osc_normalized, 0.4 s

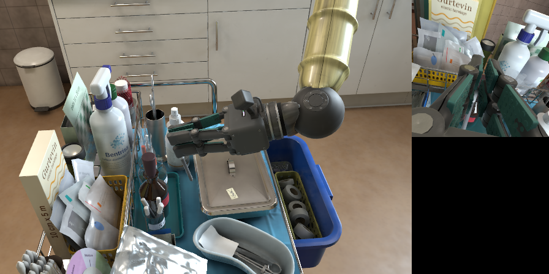R 789 -130 1082, 96 -11 -28, -11 -99 0, 7. Camera 778 375 1504, -5 -77 -64, -100 7 -1

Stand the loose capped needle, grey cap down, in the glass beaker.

[0.329, 0.160, -0.042, -0.014, -0.180, 0.102, 1.00]
